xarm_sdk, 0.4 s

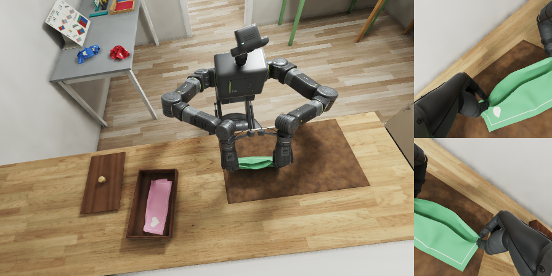R 607 -112 78, -9 7 -99, 100 -2 -9, 0, tips 15 36 125, 18 49 125, 6 45 63, -10 43 56, -22 42 51. L 609 77 76, -10 -6 -99, -100 4 9, 0, tips 15 -36 124, 17 -50 124, 7 -45 63, -10 -43 56, -22 -42 51. Base. Camera 952 -176 981, -50 -5 -86, 8 99 -11
right.set_servo_cartesian([606.6, -112.2, 77.8, -174.8, -3.8, 88.7])
right.set_gripper_position(0)
right.move_thumb(14.6, 36.2, 124.6)
right.move_index(17.6, 49.1, 125.0)
right.move_middle(6.4, 44.9, 62.7)
right.move_ring(-10.1, 42.7, 56.0)
right.move_little(-21.8, 41.5, 50.7)
left.set_servo_cartesian([609.3, 77.3, 76.0, 174.7, -3.8, -91.7])
left.set_gripper_position(0)
left.move_thumb(14.8, -36.5, 123.9)
left.move_index(16.9, -50.2, 124.5)
left.move_middle(6.8, -45.0, 62.9)
left.move_ring(-10.1, -43.1, 55.7)
left.move_little(-21.9, -41.8, 50.9)
base.move(0.0, 0.0, 0.0)

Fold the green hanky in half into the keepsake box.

right.set_servo_cartesian([653.4, -113.4, 41.6, -172.7, -3.8, 88.7])
right.move_thumb(15.6, 47.5, 121.2)
right.move_index(19.2, 38.7, 120.5)
right.move_ring(-10.6, 42.2, 56.5)
right.move_little(-21.4, 41.5, 50.7)
left.set_servo_cartesian([656.7, 76.8, 40.1, 172.4, -3.6, -91.6])
left.move_thumb(15.9, -44.8, 121.7)
left.move_index(18.0, -43.3, 121.8)
left.move_ring(-10.4, -42.7, 55.7)
left.move_little(-21.4, -41.3, 51.4)
base.move(0.0, -0.1, 0.0)
